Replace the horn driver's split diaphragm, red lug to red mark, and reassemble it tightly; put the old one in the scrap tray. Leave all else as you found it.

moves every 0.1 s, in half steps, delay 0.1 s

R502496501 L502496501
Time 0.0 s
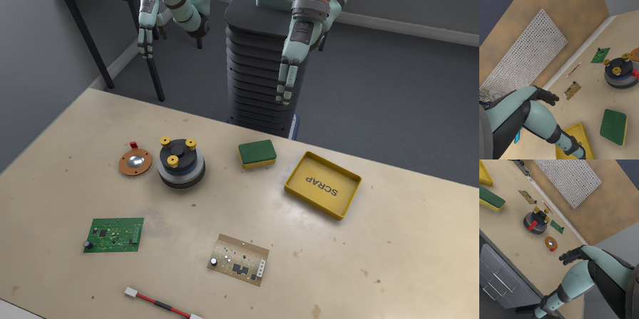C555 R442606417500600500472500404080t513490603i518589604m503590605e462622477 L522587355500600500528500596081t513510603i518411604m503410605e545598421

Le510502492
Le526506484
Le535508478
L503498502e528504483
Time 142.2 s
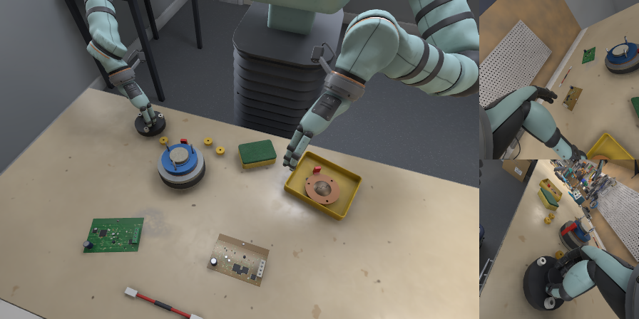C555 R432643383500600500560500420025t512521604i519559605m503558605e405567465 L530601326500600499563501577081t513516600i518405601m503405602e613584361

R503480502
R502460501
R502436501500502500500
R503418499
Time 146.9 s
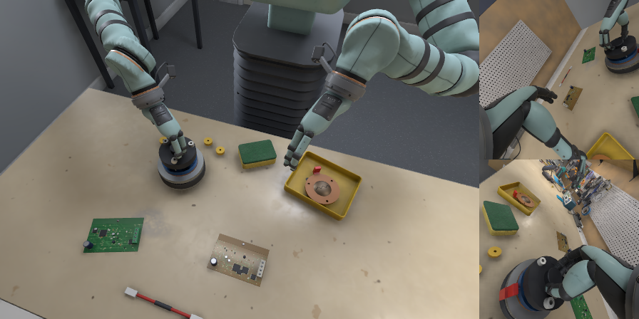C555 R462625343499600499558500419025t513521604i518559605m504558605e416573427 L531601326500600499563501577081t513516600i518405601m503405602e613584361

R502510501
hold
R501500503
hold
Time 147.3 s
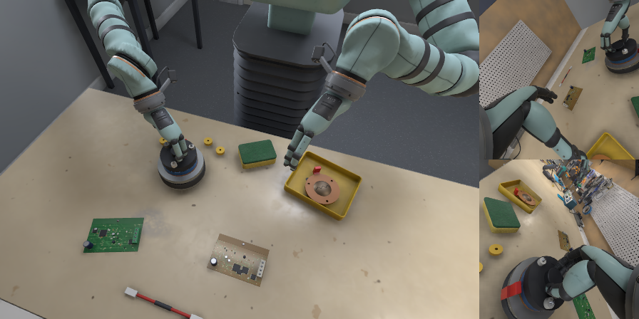C555 R462627343499600499558500419025t513521604i518559605m504558605e417575427 L531601326500600499563501577081t513516600i518405601m503405602e613584361

hold
Rt500510498i500493498m500498499
Rt501500500i500499500m500499500
Rt500499500i500501500m500501500
Rt500498500i500501500m500502500
Rt500498500i500502500m500503500
Rt500498500i500503500m500503500
Rt500497500i500503500
Ri500502500
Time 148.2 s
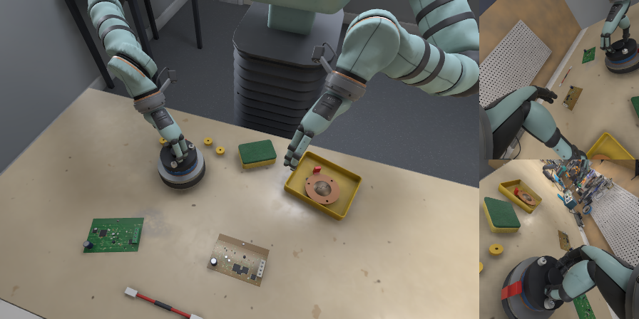C555 R462627343499600499558500419032t513518604i518564605m504562605e417575427 L531601326500600499563501577081t513516600i518405601m503405602e613584361

Ri500499500
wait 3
R502486501500502500500
R502468501
R517460511500506500500t500499500i500501500
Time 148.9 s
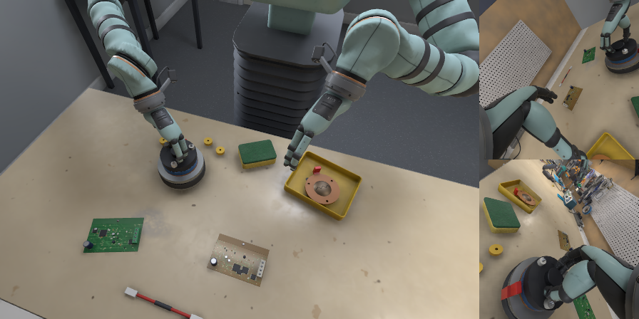C555 R462626343499600499558500418034t513516604i518563605m504562605e417574427 L531601326500600499563501577081t513516600i518405601m503405602e613584361

R545466530500514500500m500501500
R567478548500520500500
R581490555501522498500
R581508555501522498500
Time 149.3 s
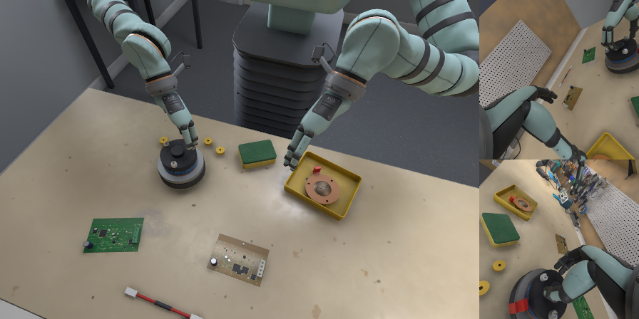C555 R470620348499600499550500413035t513516604i518563605m504563605e415572428 L531601326500600499563501577081t513516600i518405601m503405602e613584361

R573534549501524498500
R551560535501526498500
R525578517501524498500
R507576507500518500500
